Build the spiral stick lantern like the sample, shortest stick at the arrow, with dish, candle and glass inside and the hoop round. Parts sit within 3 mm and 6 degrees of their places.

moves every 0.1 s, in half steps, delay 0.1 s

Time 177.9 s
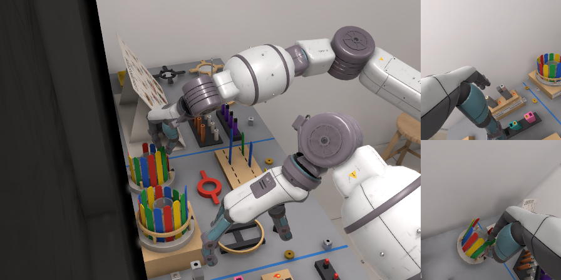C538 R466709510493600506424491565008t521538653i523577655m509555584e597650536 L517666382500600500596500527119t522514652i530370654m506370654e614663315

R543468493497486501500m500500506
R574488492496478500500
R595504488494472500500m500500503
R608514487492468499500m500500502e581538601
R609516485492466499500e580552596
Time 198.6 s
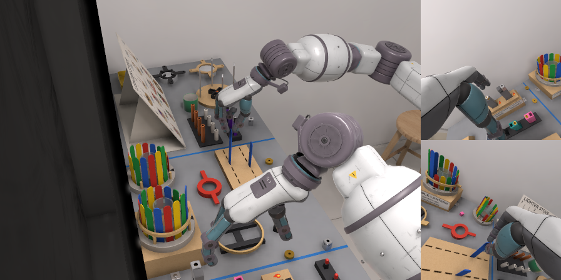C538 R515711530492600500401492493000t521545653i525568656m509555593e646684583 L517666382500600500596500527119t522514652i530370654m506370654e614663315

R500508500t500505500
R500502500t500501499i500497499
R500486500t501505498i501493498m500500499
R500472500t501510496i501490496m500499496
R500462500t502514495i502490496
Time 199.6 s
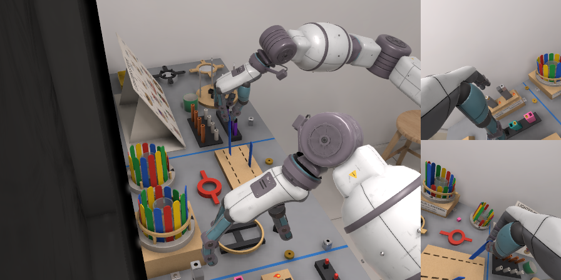C538 R511694529492600499400492496000t521548653i525565655m509554585e641673580 L517666383500600500596500527119t522514652i530370654m506370654e614663315

R415446471500520500500
R403462468502522501500i502488496m500500496
R398474469501524503500
R397478468501524503500m500501497
R397482468501524503500
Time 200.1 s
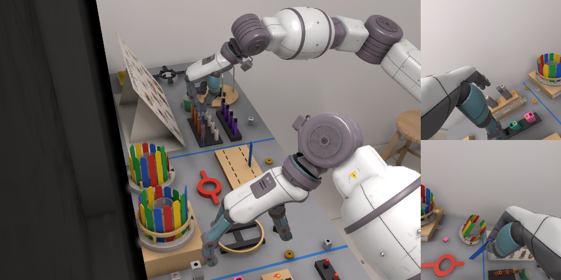C538 R488684522492600501401492515000t521548653i526565655m509554580e622652563 L517666382500600500596500527119t522514652i530370654m506370654e614663315

R398492469501524503500
R411524474501522503500
R431554479501518503500e446504446
R459570490
R481564499500504504500
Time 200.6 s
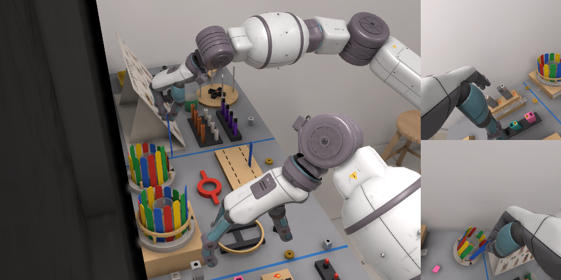C538 R469689515493600503405492530000t521548653i526565655m509555579e608645547 L517666382500600500596500527119t522514652i530370654m506370654e614663315

R497552503
R503542503
R502524501
hold
R498502499
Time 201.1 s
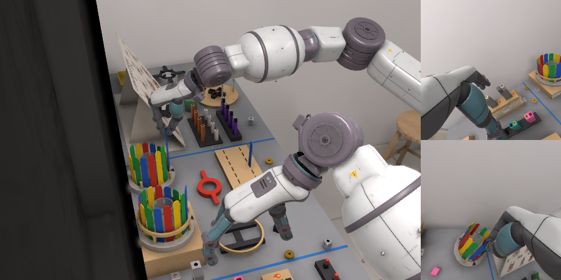C538 R468700515491600503405490531000t521548653i526565655m509555579e606650547 L517666382500600500596500527119t522514652i530370654m506370654e614663315

hold
hold
hold
R502510501
R503518499
R502524501
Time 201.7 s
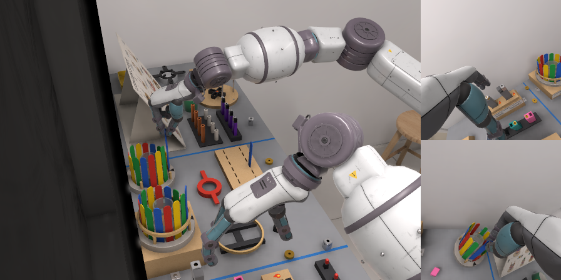C538 R468702515491600503405490531000t521548653i526565655m509555579e606650548 L517666382500600500596500527119t522514652i530370654m506370654e614663315

R500522500
R498522499
R498520499t503511496m500501500
R496518500
R496518500
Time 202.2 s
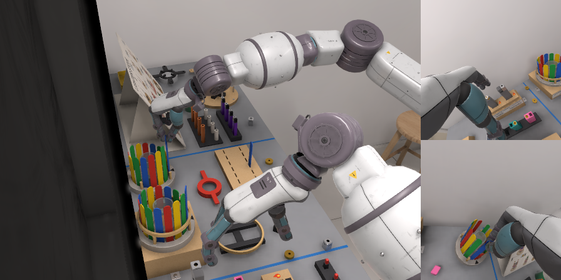C538 R467707516491600503405490531000t522548653i526565655m509556579e606652548 L517666382500600500596500527119t522514652i530370654m506370654e614663315

R496512500
hold
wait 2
R503504499t502506498i501494498
R503510499t500501500i500499500
R503510499t500499500i500501500
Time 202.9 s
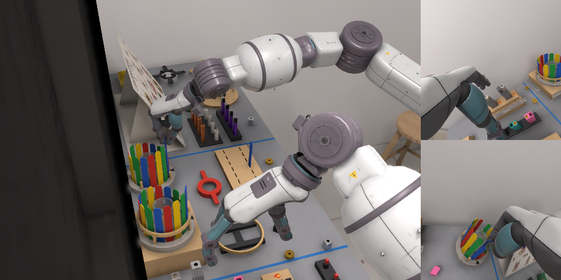C538 R467709515491600503405490531000t522547653i526565655m509556579e605652548 L517666382500600500596500527119t522514652i530370654m506370654e614663315

R503508499
Rt500499500i500501500
Ri500501500
R500498500t500495500i499505500m500500501
R500492500t500491500i498511499m500499506
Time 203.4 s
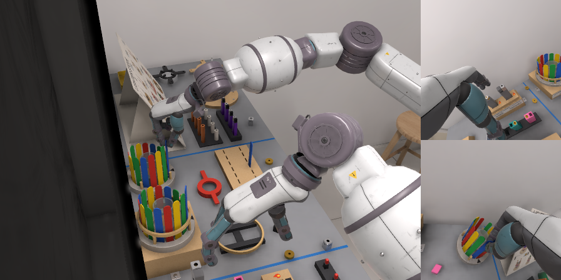C538 R468710515491600503405490531000t521546653i526567655m509556579e606653548 L517666382500600500596500527119t522514652i530370654m506370654e614663315

R500476500m500498509
R504460501t500496500i499507500m500498509
R522458504498498499500t501500500m500500506
R544468509496492499500t500501500m500499504
R575490517494488498500m500500503
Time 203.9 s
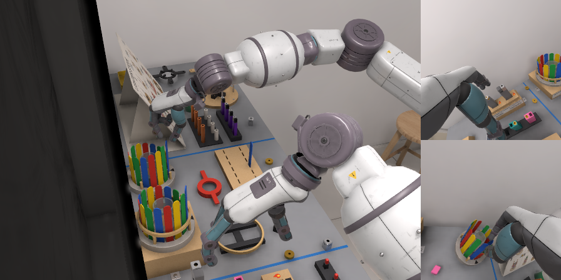C538 R470703515491600502405491530008t521538653i524578655m509554590e609651551 L517666382500600500596500527119t522514652i530370654m506370654e614663315

R596506523492484499500m500501503
R608516525490480498500
R611516524491478496500
R612516522491480496500
R610516522491480496500
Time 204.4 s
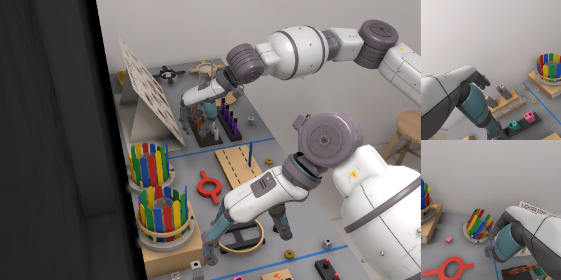C538 R492704520492600495402493517008t521538653i524578655m509555593e627661569 L517666383500600500596500527119t522514652i530370654m506370654e614663315

R612518522491480496500
R611518524491480496500
R607518523491480496500
R595516520491482494500
R570522514493486495500e549572517
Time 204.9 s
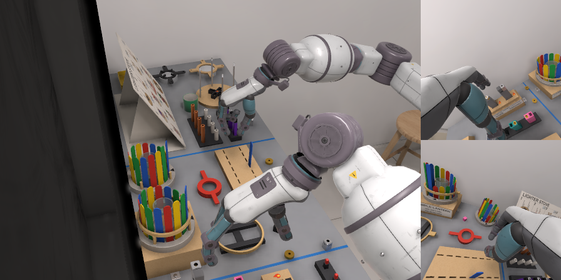C538 R523709525494599486400494499008t521538653i524578655m509555593e651692585 L517666383500600500596500527119t522514652i530370654m506370654e614663315

R544528509495492496500
R520522504
R506510500499498497500
R500500500
hold
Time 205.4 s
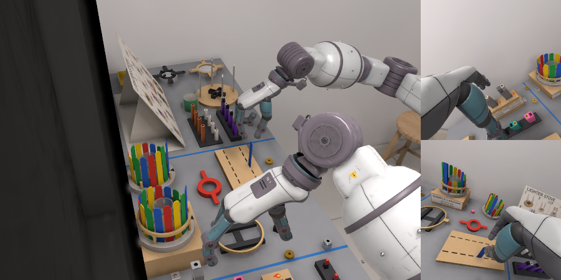C538 R531713526497598483400496494008t521538653i524578655m509555593e656699586 L517666382500600500596500527119t522514652i530370654m506370654e614663315

hold
hold
R500514500t500503500i500496500
R500528500t500504500i500495500
R500538500t500504500i500495500
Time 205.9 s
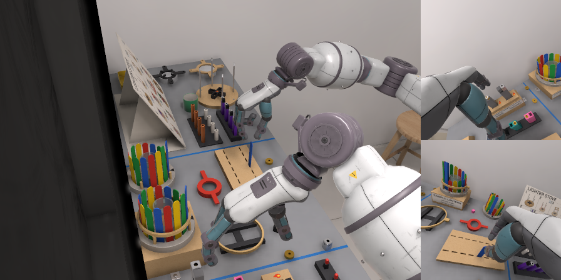C538 R531716527497598483400496494004t521541653i524575655m509555593e656699586 L517666382500600500596500527119t522514652i530370654m506370654e614663315

R498536499t500504500i501494500
R501528498t500504500i501495500
R500518500t500504500i501494500
R500508500t500504500i501495500
R500500500t500504500i500496500
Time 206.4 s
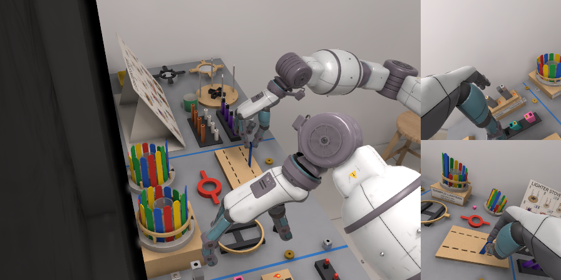C538 R531722526497598483400496494000t521546653i525567656m509555593e657702586 L517666382500600500596500527119t522514652i530370654m506370654e614663315

R500486500t500504500
R500470500t500502499i500495498m500500499
R500458500t501507497i501492497m500499497
R500452500t502512496i502489496m500499496
R496440499t502514495i501492497m500500496
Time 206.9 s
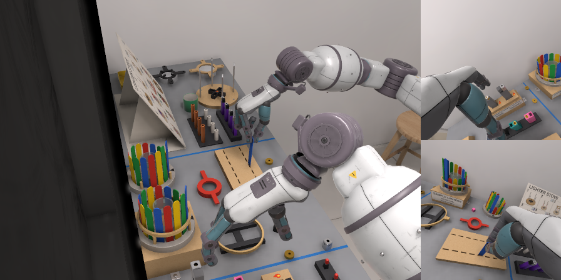C538 R531714527497598483400496494000t521545653i525562654m509554590e656699586 L517666382500600500596500527119t522514652i530370654m506370654e614663315

R490424498t502514496m500500496
R469412496500504500500t502513496i501494498m500500496
R445412493500508500500m500500496
R417430491502510501500
R401448489502512501500m500500496
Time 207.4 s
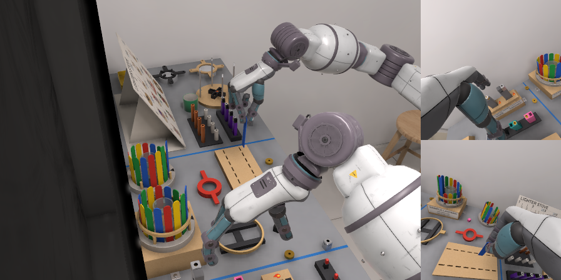C538 R520694526496598483400496498000t521545653i525562654m509554584e646681582 L517666382500600500596500527119t522514652i530370654m506370654e614663315

R393466488499514502500e433410458
R389472488499514502500m500500496
R389478488501514503500
R388474490500514504500
R389476488500516504500t503513496m500501498
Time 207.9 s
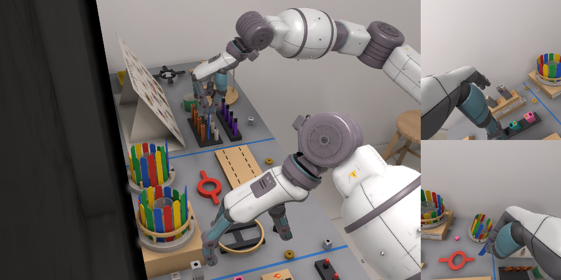C538 R492686523494598483401496510000t521545653i525562654m509554580e627659569 L517666383500600500596500527119t522514652i530370654m506370654e614662315

R388476490500516504500
R389476488501514503500
R388476490501514503500
R387476488500514504500
R388478490502514505500
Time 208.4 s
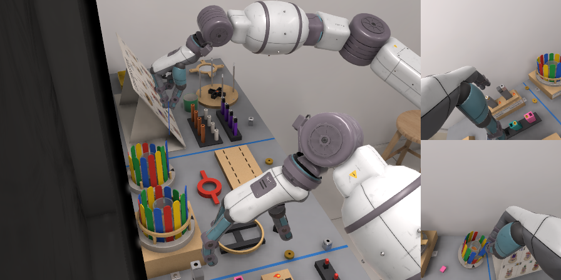C538 R464679520492598484402495522000t521546653i525562654m509555578e606647546 L517666382500600500596500527119t522514652i530370654m506370654e614662315

R394488491502514505500
R400500493501514503500
R414530494501512503500
R433570495501510503500
R459600501
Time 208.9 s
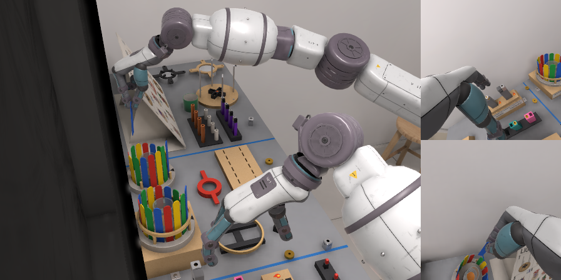C538 R441682518489598485405494531000t521546653i525562654m509555578e585652517 L517666382500600500596500527119t522514652i530370654m506370654e614662315

R481610505
R495600507501502503500
R500582504
R501564498
R501552498
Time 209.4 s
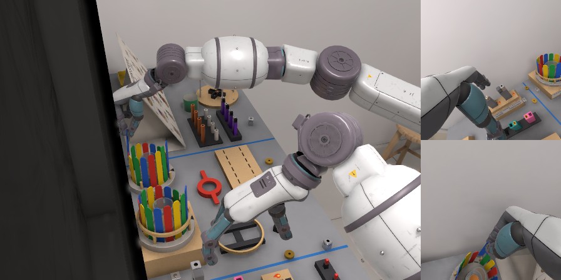C538 R439705519488598486406493533000t521546653i525562654m509555578e585660523 L517666383500600500596500527119t522514652i530370654m506370654e614662315

R501536498
hold
hold
hold
Rt503514496i501495498
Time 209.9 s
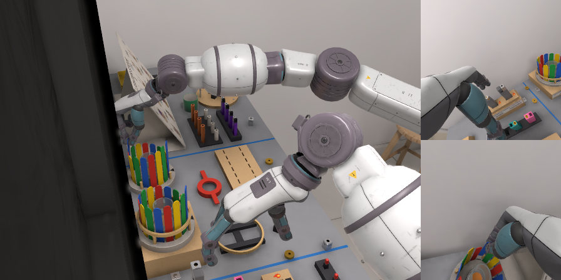C538 R439710518487598486406493533000t521546653i525562654m509555578e586661524 L517666382500600500596500527119t522514652i530370654m506370654e614662315

hold
R497500501501500498500
R496496505500500494500
R495494502499500491500
R496500500499500491500
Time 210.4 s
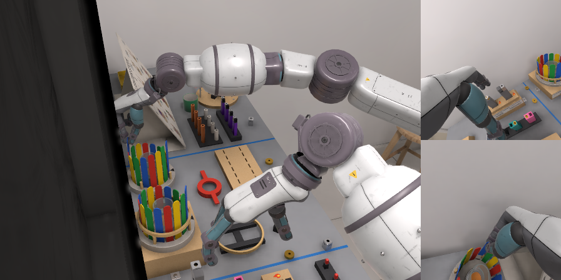C538 R439709519491599486406496533000t521546653i526562654m509555578e583662520 L517666383500600500596500527119t522514652i530370654m506370654e614662315

R497506501498500493500
hold
hold
R500498500
hold
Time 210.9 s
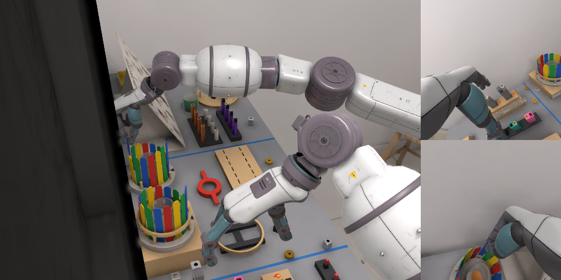C538 R439710519494599485406499533000t521546653i526562654m509555578e581664517 L517666382500600500596500527119t522514652i530370654m506370654e614662315

hold
R500502500
R503510499
R504518500
R504522500
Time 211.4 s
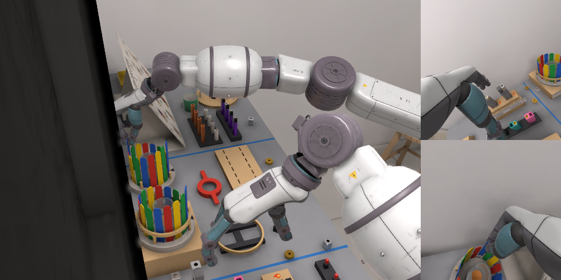C538 R439712519494599485405499533000t521546653i526562654m509555578e582664518 L517666382500600500596500527119t522514652i530370654m506370654e614662315

R502522501
R498522499
R496520499
R494520500
R496518500
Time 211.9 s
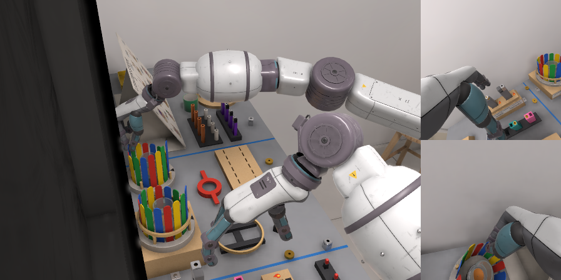C538 R439716519494599485405499533000t521546653i526562654m509555578e582666519 L517666382500600500596500527119t522514652i530370654m506370654e614662315

R497512501
R498504499
hold
hold
R502504501t503511497i501496499
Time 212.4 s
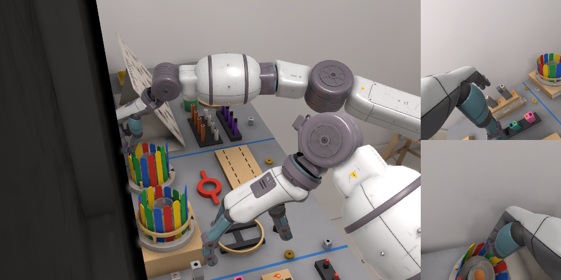C538 R438719519494599485405499533000t521546653i526562654m509555578e581667518 L517666382500600500596500527119t522514652i530370654m506370654e614662315

R502510501t501504499i500499500
R501510503t500499500i500501500
R502508501
Rt500499500
Rt500500499i499503501
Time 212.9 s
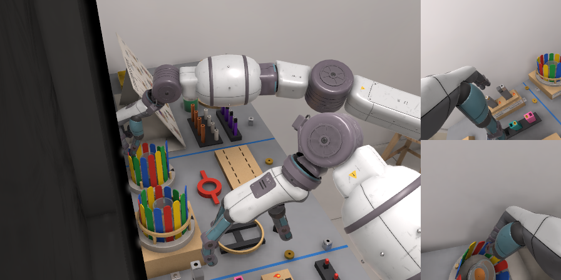C538 R439720519494599485405499533000t521543654i526561654m509555578e582668520 L517666382500600500596500527119t522514652i530370654m506370654e614662315

R500498500t501499500i499506502
R500494500t501495499i498515502m500499504
R500476500t501491500i498517500m500499507
R500458500t500490500m500501509
R503442499t500489500i498514499m500500508
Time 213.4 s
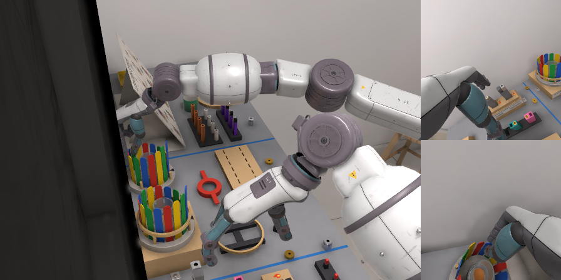C538 R438716519494599485406499533010t522535653i524577656m509555585e582666519 L517666382500600500596500527119t522514652i530370654m506370654e614662315

R511436494502498501500t500491500i499509499m500500503
R531434480504492500500t500495500m500500503
R556438468508488501500t500499500i500501499m500500503
R580462456508484501500t500502500
R593490449511482500500t500503500
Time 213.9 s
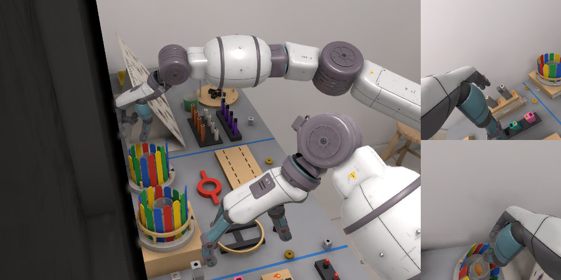C538 R448702513494599489403497526022t521528653i523586655m509555591e591654530 L517666382500600500596500527119t522514652i530370654m506370654e614662315

R597510446511480500500m500500502e564480583
R594516442511480500500e558488570
R595520445510482497500t500501500
R595516443510482497500
R597516446510480497500
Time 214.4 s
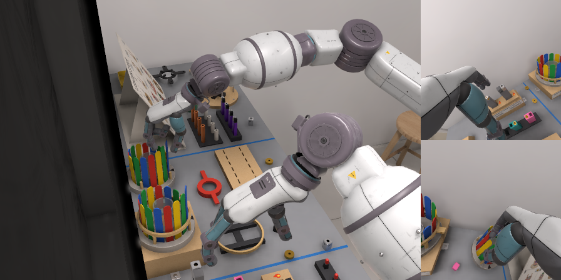C538 R472705499494600498401494509019t522530653i523586655m509555593e606649547 L517666382500600500596500527119t522514652i530370654m506370654e614663315

R595516445510480497500
R595518445510480497500
R595520445512480498500
R595520445511480500500
R593524444509482499500e524512527
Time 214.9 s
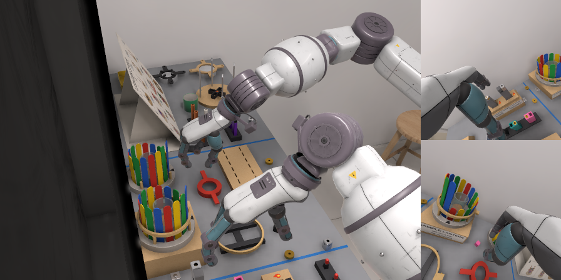C538 R496709485493599507401493491019t522531653i523586655m509555593e616649557 L517666382500600500596500527119t522514652i530370654m506370654e614663315

R586542450510482497500
R573562456510484497500
R550580470505490498500
R529586481503494499500
R514574492
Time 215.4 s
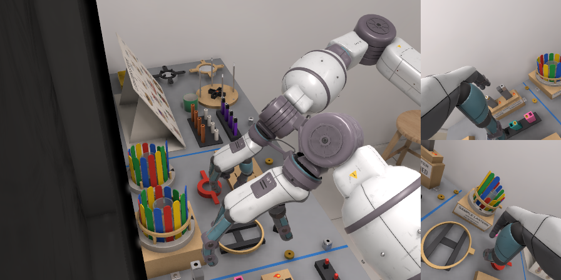C538 R512724476492599513402494480019t522531653i523586655m509555593e618654560 L517666382500600500596500527119t522514652i530370654m506370654e614663315

R505558498
R500530500
hold
hold
hold
R497476501t500503500i500498500
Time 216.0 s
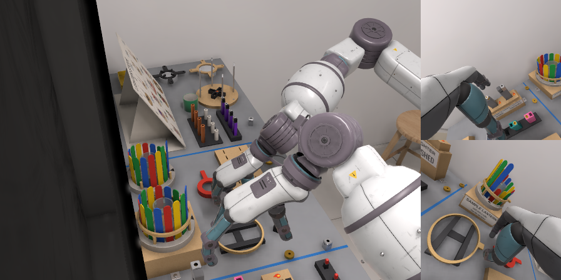C538 R513732475492599513402495480019t522531653i523586655m509555593e617655560 L517666382500600500596500527119t522514652i530370654m506370654e614663315

R492452503t500505500i500496500e506494502
R477428510500496500500
R460424519500494500500t499500500i499500500
R437432529499492502500t500506499i501494499m500500498
R420452535501492503500t500501500i500499500m499500500
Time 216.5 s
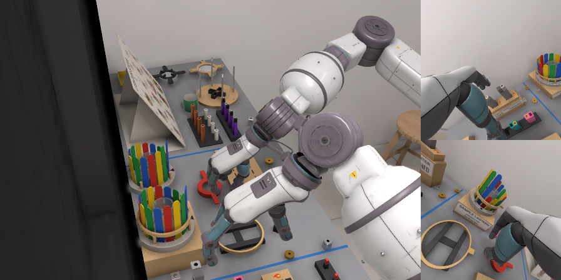C538 R507718478492599512403495477014t521534653i523583655m509555593e618652559 L517666382500600500596500527119t522514652i530370654m506370654e614663315

R409468540501490503500t500502500i500498500
R407476541501490503500t501508498i501493498m500500498
R406476543499490504500t500501500i500500501m500500501
R406476543499490504500t500497501i500502501m500500501
R406476543500490506500
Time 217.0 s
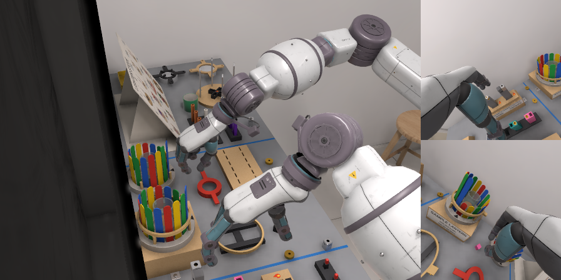C538 R484710488489599511405493469005t522540652i524578654m508554592e610650552 L517666382500600500596500527119t522514652i530370654m506370654e614663315

R404478542500490504500
R404478542500490504500t500499500
R404478542500490504500
R406478543500490506500
R407480541500490506500
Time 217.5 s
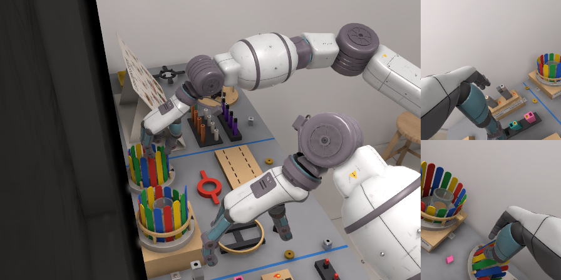C538 R460704499486598510409491460011t522536653i523580655m508555593e597654539 L517666382500600500596500527119t522514652i530370654m506370654e614663315

R414500537500490504500
R427524532500492504500
R453542520
R479542511
R497526503
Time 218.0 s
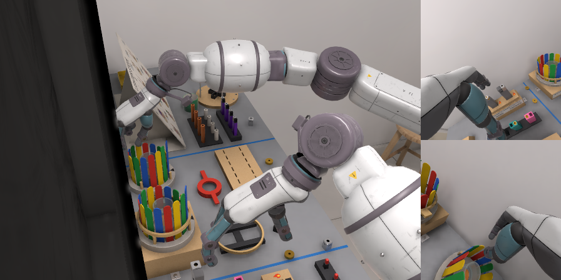C538 R442707507483598509412489454011t522536653i523580655m508555593e586663526 L517666382500600500596500527119t522514652i530370654m506370654e614663315

hold
hold
R499500497502498501500
R498502499
R500502500500500500500
